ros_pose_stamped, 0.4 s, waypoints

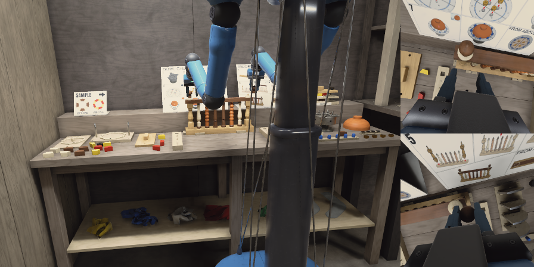R 624 -67 270, 34 -2 -94, -5 -100 0, 30. L 570 320 259, 50 0 -86, 0 -100 0, 43. Base. Camera -1044 427 478, 96 -9 -27, -10 -99 -3
right_pose: {position: {x: 0.6238, y: -0.0673, z: 0.2702}, orientation: {x: 0.985, y: -0.026, z: 0.171, w: 0.004}}
right_gripper: {position: 0.0297}
left_pose: {position: {x: 0.5697, y: 0.3197, z: 0.2589}, orientation: {x: -0.965, y: 0.001, z: -0.261, w: 0.000}}
left_gripper: {position: 0.0431}
base: {forward: 0.0000, left: 0.0000, turn_left: 0.000}

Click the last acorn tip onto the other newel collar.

right_pose: {position: {x: 0.6312, y: -0.0338, z: 0.2742}, orientation: {x: 0.985, y: -0.003, z: 0.174, w: 0.001}}
right_gripper: {position: 0.0000}
left_pose: {position: {x: 0.5695, y: 0.3196, z: 0.2585}, orientation: {x: -0.965, y: 0.002, z: -0.261, w: 0.000}}
base: {forward: 0.0000, left: 0.0003, turn_left: 0.000}
